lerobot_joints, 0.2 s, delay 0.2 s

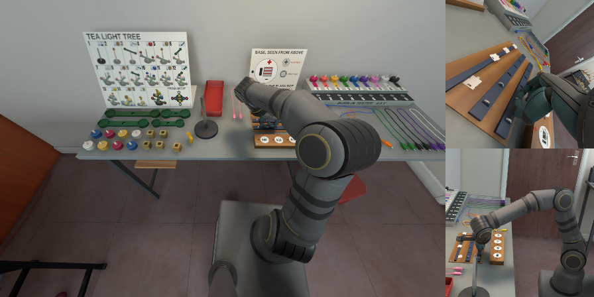R joints 10 16 34 99 -45 86 122, 450 17 9, -1 -3 -100, 5 -100 3, 0, tips 15 33 89, 16 45 91, 6 37 58. Torso joints 240. Base. Camera 11 165 479, 56 5 -83, 9 -100 0
{"j1.pos": 10.1, "j2.pos": 16.5, "j3.pos": 33.7, "j4.pos": 99.2, "j5.pos": -44.9, "j6.pos": 86.3, "j7.pos": 121.6, "grip.pos": 0, "thumb_x.pos": 15.0, "thumb_y.pos": 32.9, "thumb_z.pos": 89.4, "index_x.pos": 16.1, "index_y.pos": 44.8, "index_z.pos": 91.1, "middle_x.pos": 5.8, "middle_y.pos": 36.6, "middle_z.pos": 57.9, "t1.pos": 240.4, "forward.pos": 0.0, "left.pos": 0.0, "turn_left.pos": 0.0}

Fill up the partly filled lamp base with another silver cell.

{"j1.pos": 10.2, "j2.pos": 16.0, "j3.pos": 33.8, "j4.pos": 98.7, "j5.pos": -44.8, "j6.pos": 86.7, "j7.pos": 120.7, "grip.pos": 0, "thumb_x.pos": 15.7, "thumb_y.pos": 36.5, "thumb_z.pos": 87.7, "index_x.pos": 16.8, "index_y.pos": 40.9, "index_z.pos": 89.2, "middle_x.pos": 5.8, "middle_y.pos": 36.7, "middle_z.pos": 53.4, "t1.pos": 240.4, "forward.pos": 0.0, "left.pos": 0.1, "turn_left.pos": 0.0}
